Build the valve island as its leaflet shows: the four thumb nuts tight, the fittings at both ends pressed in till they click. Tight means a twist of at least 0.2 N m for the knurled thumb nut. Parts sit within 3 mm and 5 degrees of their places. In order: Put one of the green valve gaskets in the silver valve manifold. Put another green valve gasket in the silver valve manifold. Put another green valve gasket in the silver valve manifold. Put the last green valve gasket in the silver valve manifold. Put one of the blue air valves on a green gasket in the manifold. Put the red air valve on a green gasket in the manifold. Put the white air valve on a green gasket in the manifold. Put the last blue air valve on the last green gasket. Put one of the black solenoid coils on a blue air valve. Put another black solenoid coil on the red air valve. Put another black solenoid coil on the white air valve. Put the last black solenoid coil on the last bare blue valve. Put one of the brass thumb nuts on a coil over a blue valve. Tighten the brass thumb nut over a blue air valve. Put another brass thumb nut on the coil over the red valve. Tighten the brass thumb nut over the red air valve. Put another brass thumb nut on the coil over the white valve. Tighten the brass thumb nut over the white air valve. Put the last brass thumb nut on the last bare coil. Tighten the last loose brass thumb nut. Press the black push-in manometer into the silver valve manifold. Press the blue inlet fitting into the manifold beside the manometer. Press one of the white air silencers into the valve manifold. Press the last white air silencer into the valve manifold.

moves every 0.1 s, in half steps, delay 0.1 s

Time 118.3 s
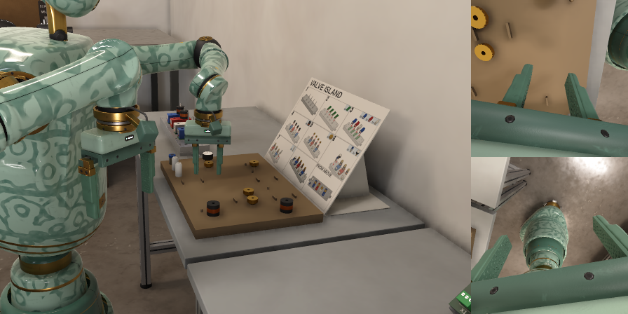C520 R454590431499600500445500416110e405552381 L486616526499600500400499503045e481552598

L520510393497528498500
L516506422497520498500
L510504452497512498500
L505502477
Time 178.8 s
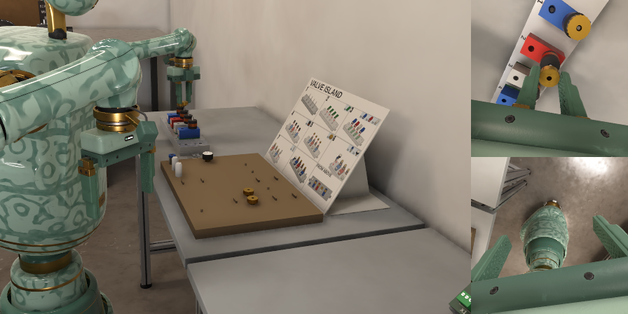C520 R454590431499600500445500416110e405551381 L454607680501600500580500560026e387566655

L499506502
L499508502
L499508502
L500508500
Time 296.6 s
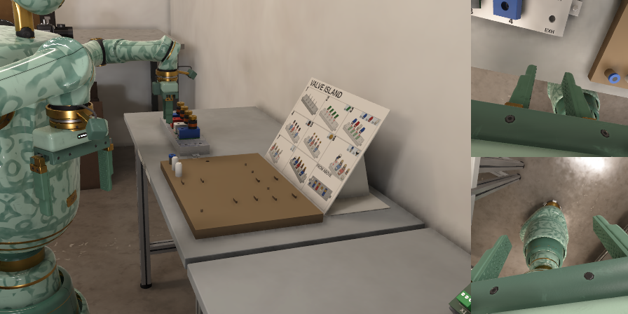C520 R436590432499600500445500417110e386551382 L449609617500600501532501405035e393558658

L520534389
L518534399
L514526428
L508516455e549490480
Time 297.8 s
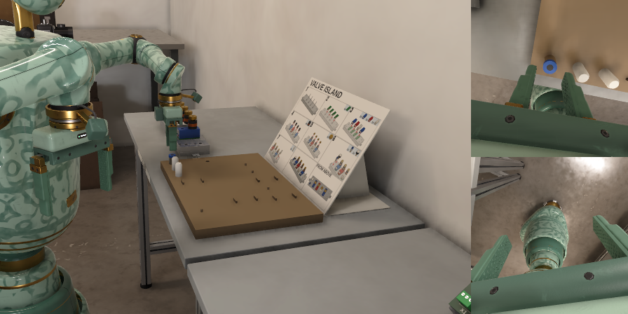C520 R436590432499600500445500417110e386551382 L455620590501600500533499405035e418557652

L502544501500502500500
L498536499
L498522499
hold
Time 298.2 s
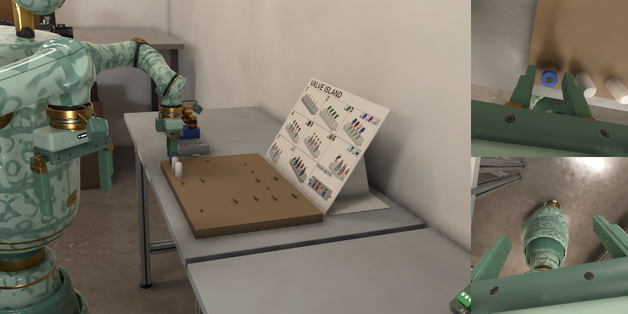C520 R436590432499600500445500417110e386551382 L455628590501600500532500405035e419559652

hold
hold
L500500500500500500465
hold
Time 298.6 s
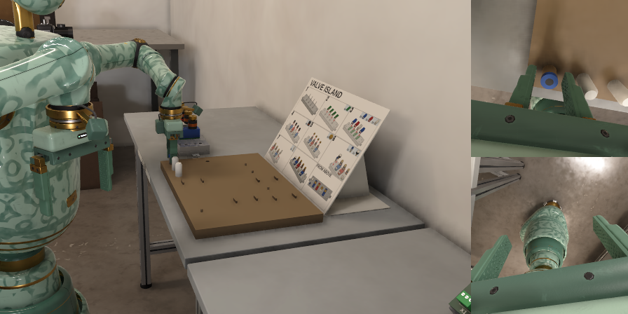C520 R436590432499600500445500417110e386551382 L455628590501600500532499405020e419559652

hold
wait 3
L500484500
L500466500
L498440503
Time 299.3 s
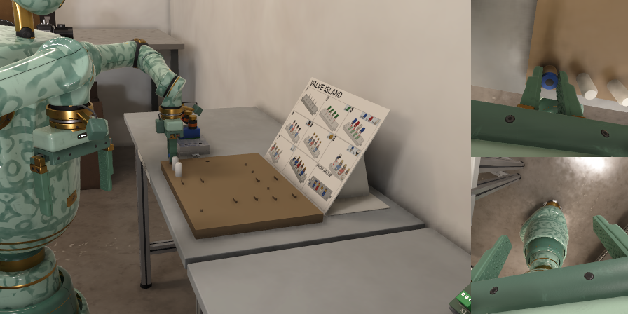C520 R436590432499600500445500417110e386551382 L455626590501600500532499405019e419558652

L497418512
L493420541
L486434572
L483448599
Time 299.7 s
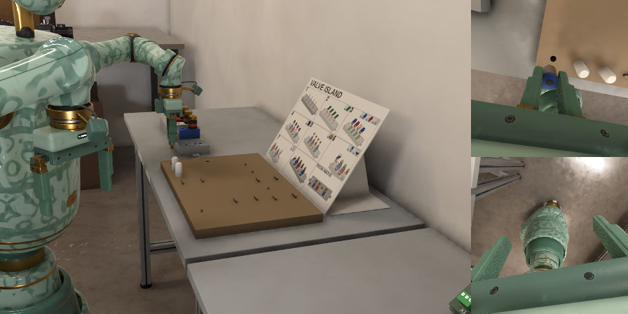C520 R436590432499600501445500417110e386551382 L454610596501600499532499405019e408555656

L481458612
L481466617
L480474618
L479484620e425524501
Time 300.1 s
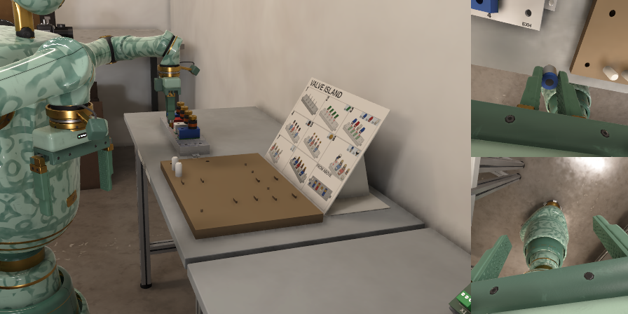C520 R436590432499600501445500417110e386551382 L450601620501600498532498405019e387560659

Re502502501 L478490622e438528496
L479494623e451524492
L479498623e461518494
L477502623e473516494
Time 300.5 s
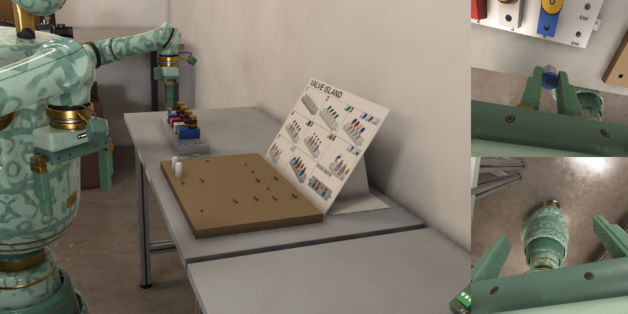C520 R436590432499600501445500417110e386550382 L445599646501600498532498405019e375565658

L477502623e486514496
L479500623e497512498
L478500622e507510500
L478500622504498501500e513504502
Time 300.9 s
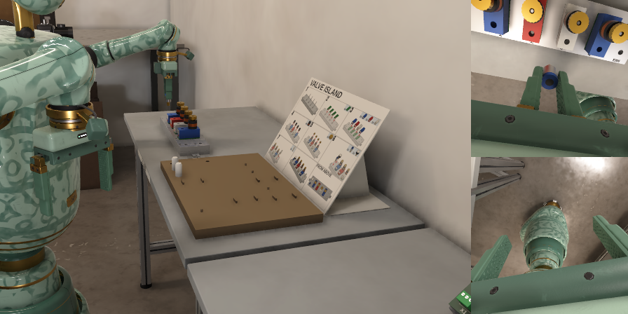C520 R436590432499600500445500417110e386550382 L440599673501600498532498405019e374568657

L478500622e527502503
L479500620
L480504611
L483528584
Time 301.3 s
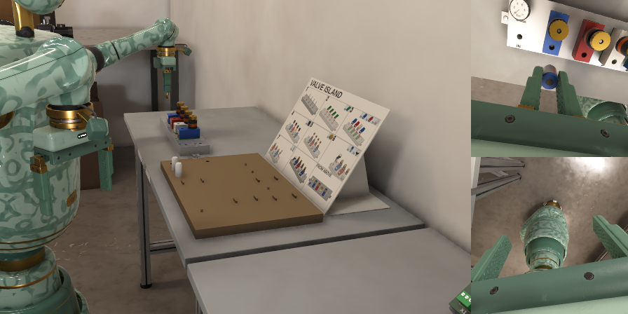C520 R436590432499600500445500417110e386550382 L436600699501600498532498405019e382566658

L490552556
L494574527e499520497
L496584509e492526497
L499568502
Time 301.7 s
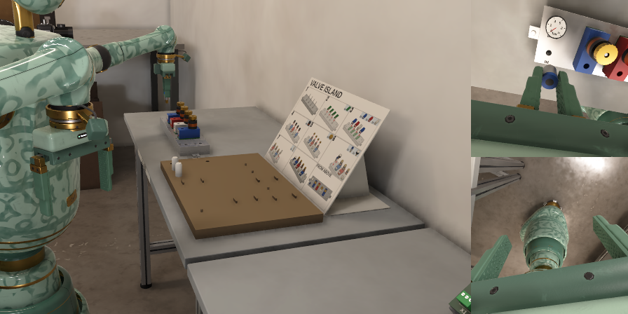C520 R436590432499600500445500417110e386550382 L434610708501600499532499405019e384567658

L499542502
L497520501
hold
hold
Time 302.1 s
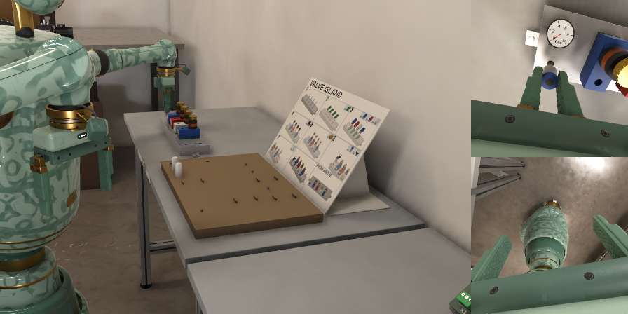C520 R436590432499600500445500417110e386550382 L434621709501600500532500405019e382569658

L500500500
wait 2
L498502499
L498506499
L500510500
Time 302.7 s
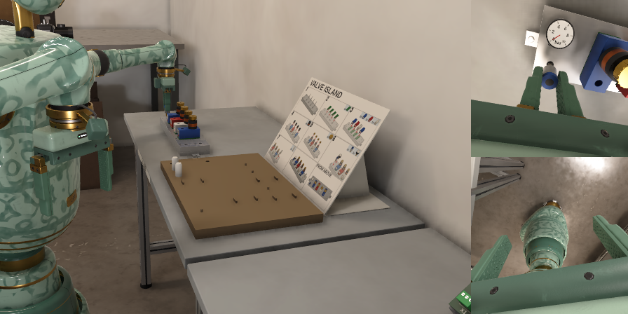C520 R436590432499600500445500417110e386550382 L434622709501600500532500405019e382570658

L500510500
L501508498
L498510499
L498510499
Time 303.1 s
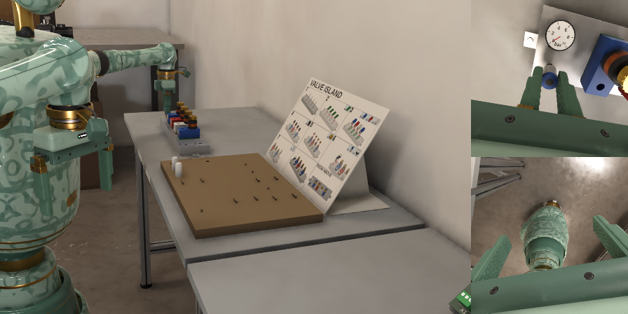C520 R436590432499600500445500417110e386550382 L434624709501600500532500405019e382570658

L500510500
L500510500
hold
hold
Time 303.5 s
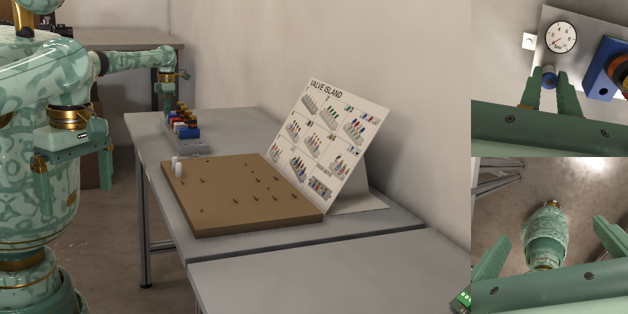C520 R436590432499600500445500417110e386550382 L434626709501600500532500405019e382570658

L498504499
L498512499
L498516499
L497522501497500501500
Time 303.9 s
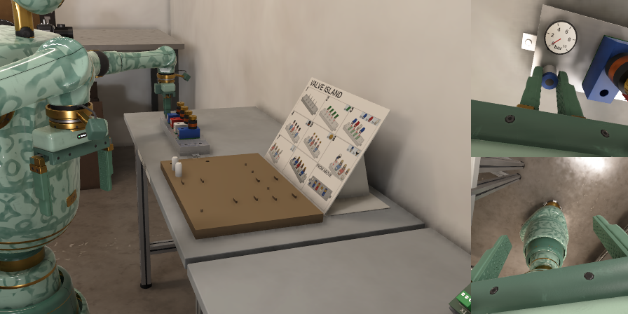C520 R436590432499600501445500417110e386550382 L434626709501600501532500405019e382570658

L497524501
L498520499
L496510499
L496502499
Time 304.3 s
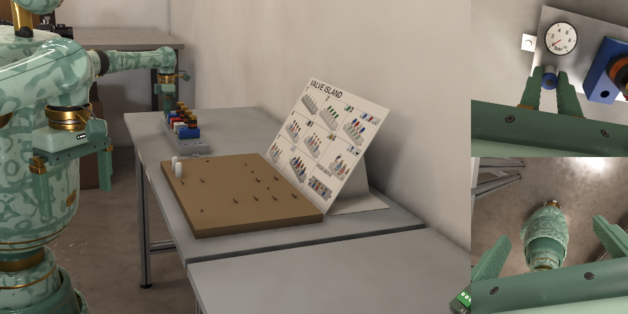C520 R436590432499600501445500417110e386550382 L434627709501600500532500405019e383570658

L498496499
L498492499
hold
hold
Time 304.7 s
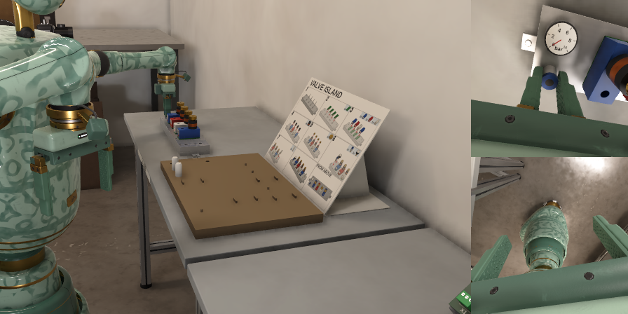C520 R436590432499600500445500417110e386550382 L434627709501600500532499405019e382570658

L498498499
L498498499500500500500
hold
hold
hold
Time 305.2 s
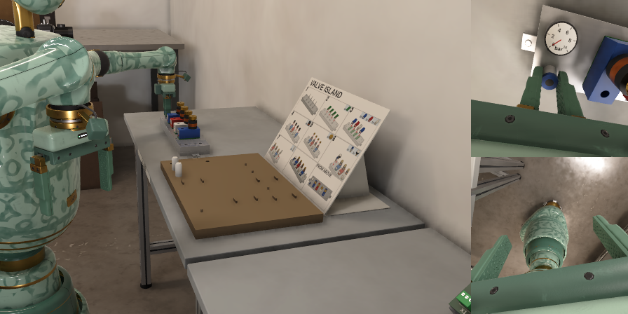C520 R436590432499600500445500417110e386550382 L434627709501600500532499405019e382570658

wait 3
L498498499500500500513
hold
hold
L500500500
hold
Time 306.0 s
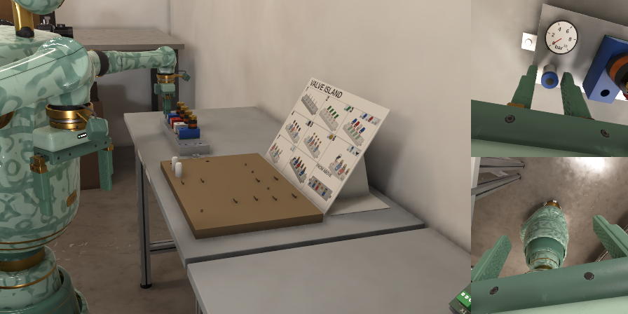C520 R436590432499600500445500417110e386550382 L434627709501600500532499405032e382570658

L500488500
L498468499
L498444499
L499418497
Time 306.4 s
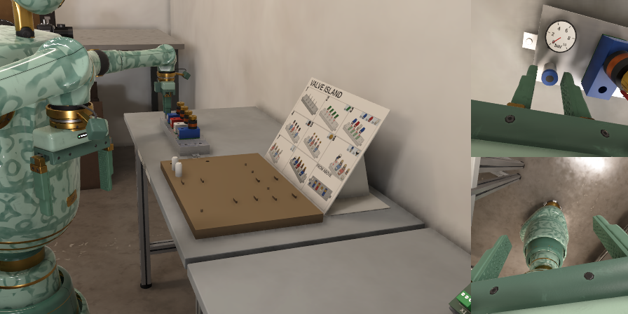C520 R436590432499600500445500417110e386550382 L434622709501600500532499405032e382568658

L504420479
L508440451
L515464419499500502500e472512496
L518486392e466516494
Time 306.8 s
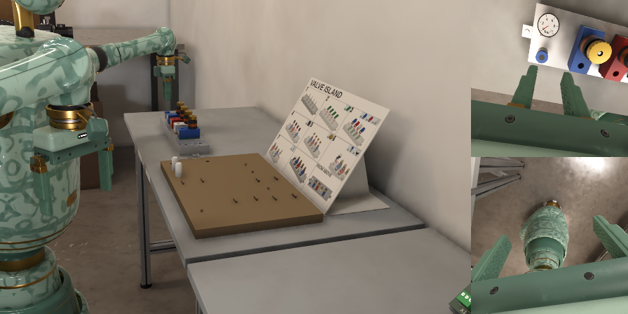C520 R436590432499600500445500417110e386550382 L436607701501600500532500405032e378568658

L521498380e466508494
L522500376e478496497
L521500373e487496498
L521500373e497492501
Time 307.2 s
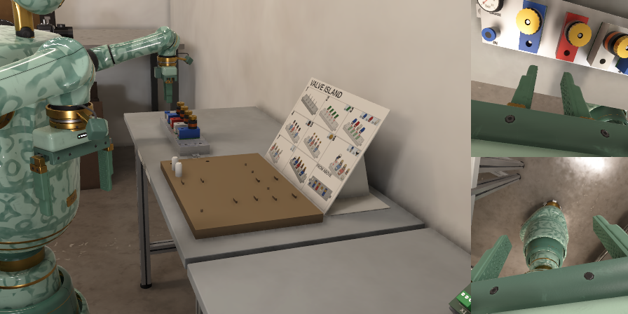C520 R436590432499600500445500417110e386550382 L441606675501600501532501405032e372569657

L520500374e505486503
L521500373e523482505
L523502374e533480508
L523502374e545478508
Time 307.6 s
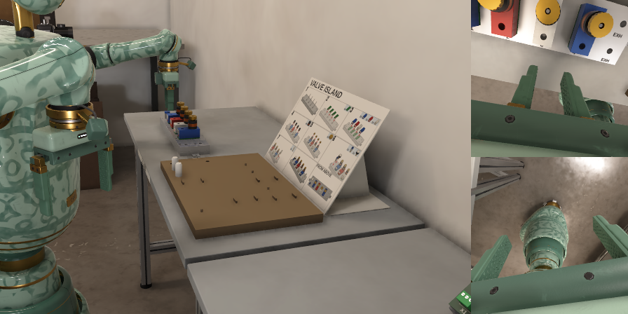C520 R436590432499600500445500417110e386550382 L445606652501600501532501405032e374566657

L521504373e558478507
L521508373
L520516374
L521522377
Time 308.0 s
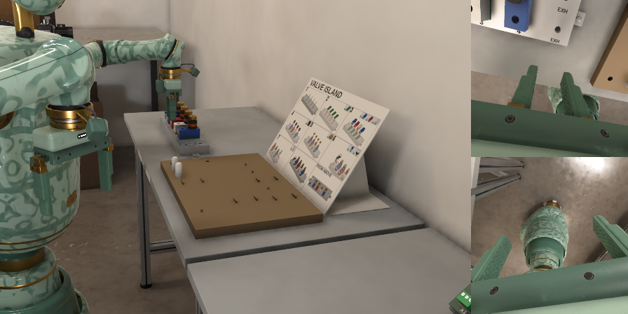C520 R436590432499600500445500417110e386550382 L450607624501600501532501405032e387561659

L521526377
L521530377e617470471
L519530383e615470460
L516526391e608478451
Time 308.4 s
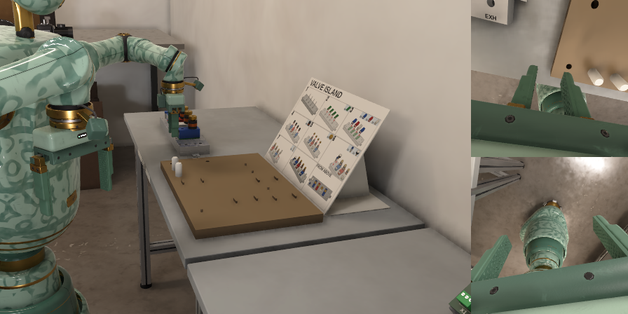C520 R436590432499600500445500417110e386550382 L456613595500600501532501405032e418553652

L511522414e586490453
L508516443e554496469
L504508469
hold
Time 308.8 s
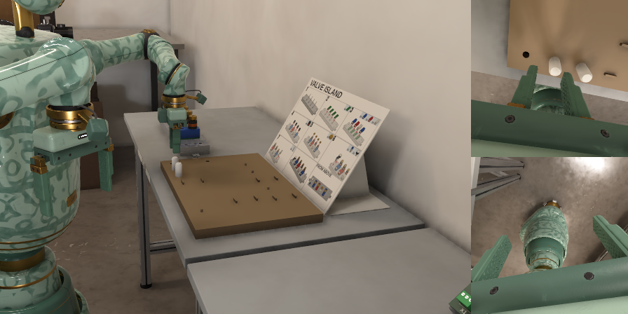C520 R436590432499600500445500416110e386551382 L459618579500600500532500405032e432551644

hold
hold
L500502500
L500510500
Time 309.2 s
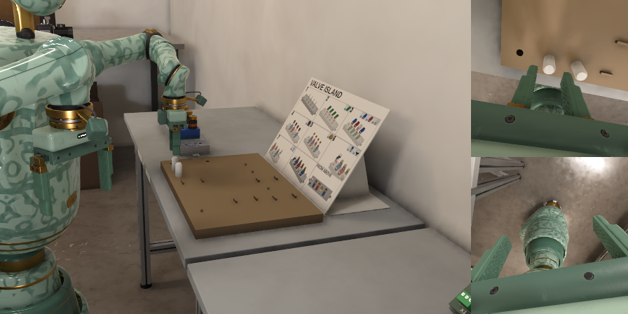C520 R436590432499600500445500417110e386551382 L459618578501600500532499405032e432551644

L499522502
L499534502
L499542502
L497534501
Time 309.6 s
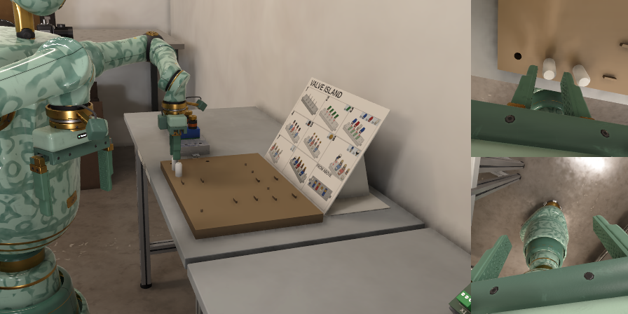C520 R436590432499600500445500417110e386551382 L459622578501600500532499405032e432553644

L498522499
hold
hold
hold
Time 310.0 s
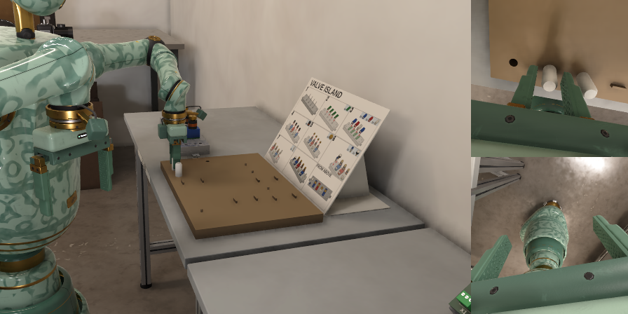C520 R436590432499600500445500417110e386551382 L459628578501600500532500405032e433556644

L499500502500500500468
hold
hold
hold
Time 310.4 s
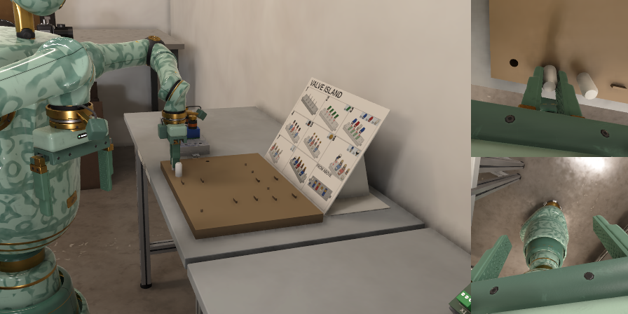C520 R436590432499600500445500417110e386551382 L459628578500600500532500405017e433556644

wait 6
L497482501
L499462502
L499438504
L503420514
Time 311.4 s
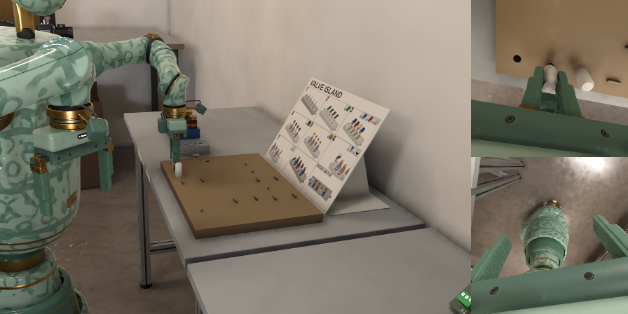C520 R436590432499600500445500417110e386551382 L459620579501600500532499405017e431553645

L511436548
L520464582
L527482609
L533492622
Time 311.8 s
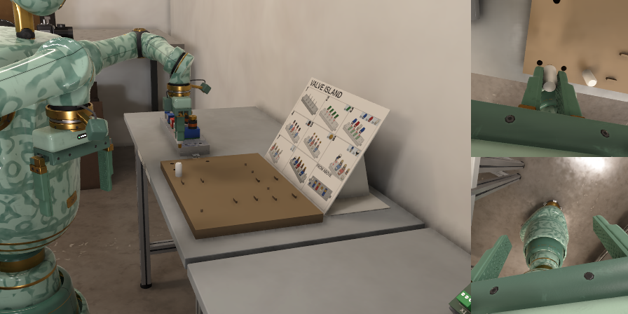C520 R436590432499600500445500417110e386551382 L463610595501600499532499405017e418552652

L532496626
L532496626
L532496623
L528502614
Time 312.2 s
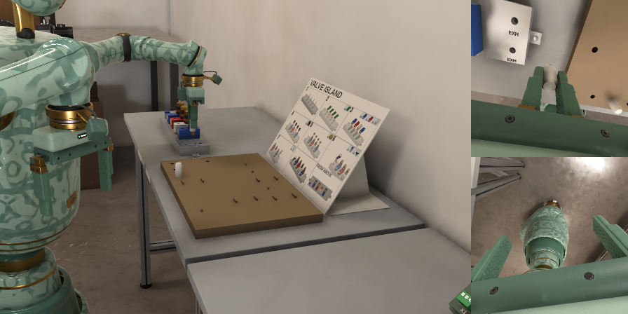C520 R436590432499600501445500417110e386551382 L469609618500600499532499405017e408555656

L519528584
L511550553
L505552525
L502540508
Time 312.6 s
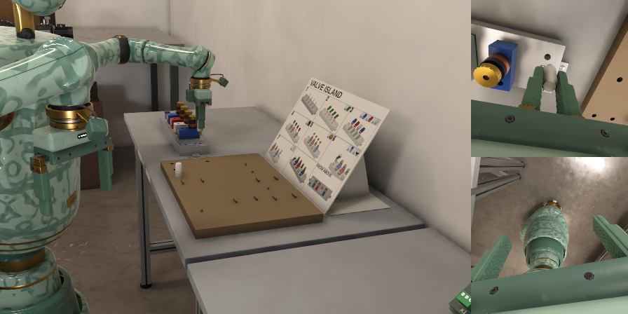C520 R436590432499600500445500417110e386551382 L473617634500600499532499405017e404558657

L499522502
hold
hold
hold
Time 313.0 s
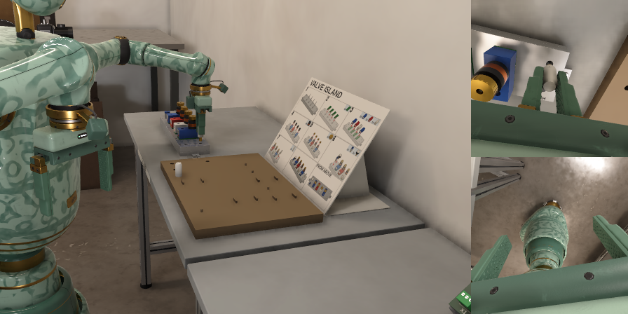C520 R436590432499600500445500417110e386551382 L473620635501600500532500405017e404558657

L500500500
L500504500
L500506500
L500508500
L499510502
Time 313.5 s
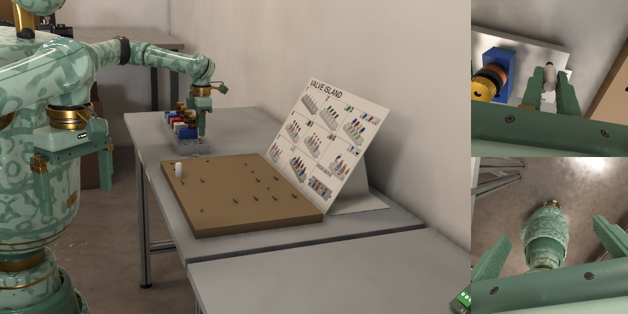C520 R436590432499600500445500417110e386551382 L473622635501600500532500405017e404558657

L499510502
L498510499e503494499
L498512499
L500510500
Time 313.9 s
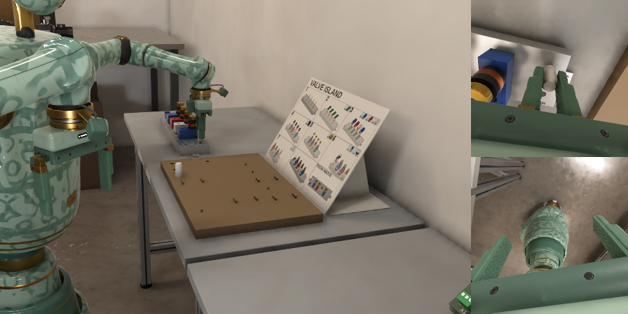C520 R436590432499600500445500417110e386550382 L473624635501600500532500405017e405558657

L500510500
hold
hold
hold
